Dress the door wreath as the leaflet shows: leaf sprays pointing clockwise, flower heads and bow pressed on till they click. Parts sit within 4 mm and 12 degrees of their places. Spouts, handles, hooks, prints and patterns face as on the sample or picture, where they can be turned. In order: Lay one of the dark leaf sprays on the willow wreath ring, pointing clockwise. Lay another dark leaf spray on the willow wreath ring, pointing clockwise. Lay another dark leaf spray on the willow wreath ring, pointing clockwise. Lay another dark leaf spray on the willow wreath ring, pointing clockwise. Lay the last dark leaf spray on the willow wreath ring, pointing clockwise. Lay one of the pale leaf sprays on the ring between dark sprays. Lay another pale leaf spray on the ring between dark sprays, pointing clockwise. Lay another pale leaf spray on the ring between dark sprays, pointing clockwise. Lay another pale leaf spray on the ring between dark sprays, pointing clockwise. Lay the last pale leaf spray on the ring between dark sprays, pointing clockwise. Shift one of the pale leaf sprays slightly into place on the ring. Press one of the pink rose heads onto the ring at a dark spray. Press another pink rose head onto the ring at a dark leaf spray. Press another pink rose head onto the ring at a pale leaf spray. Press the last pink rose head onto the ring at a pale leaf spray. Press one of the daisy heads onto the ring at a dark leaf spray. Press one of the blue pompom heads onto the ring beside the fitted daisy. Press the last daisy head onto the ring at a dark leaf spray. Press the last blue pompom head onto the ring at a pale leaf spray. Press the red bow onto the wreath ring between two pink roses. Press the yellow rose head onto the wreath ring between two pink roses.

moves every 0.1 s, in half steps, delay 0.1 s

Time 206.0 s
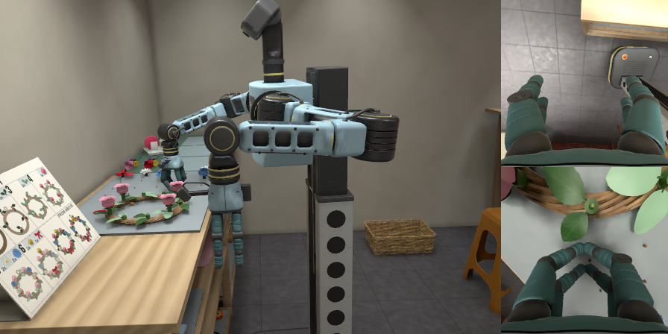C514 R421619646500600500406500534000t518493631i519506632m481508631r481495631e482546688 L486589441500600500495500600112t519566631i519434631m481434631r481566631e560540457

R508498497500512500500
R503500500i500496497
R500500503
R499494504t500503498
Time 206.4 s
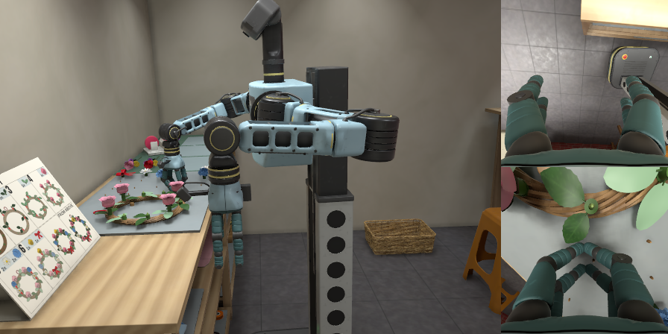C514 R422619645501600500408500540000t518493631i519506631m481508631r481495631e482546689 L486589441500600500495500600112t519566631i519434631m481434631r481566631e560540457

R500482503r500504498
R500464503t500502499
R501448501
R501436501m500497498
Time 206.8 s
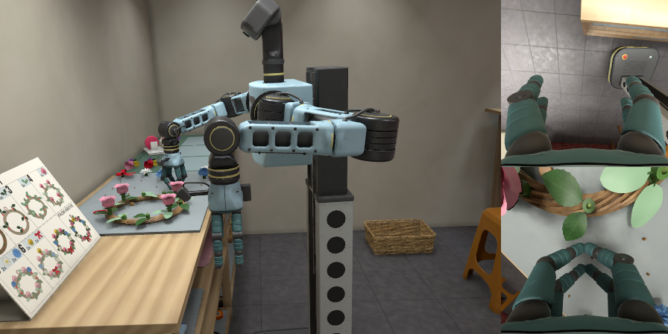C514 R422616646500600500408500540000t518494631i519506631m481508631r481495631e483546689 L486589441500600500495500600112t519566631i519434631m481434631r481566631e560540457

R501430501t500502499
R500432500
R503442500
R501458501
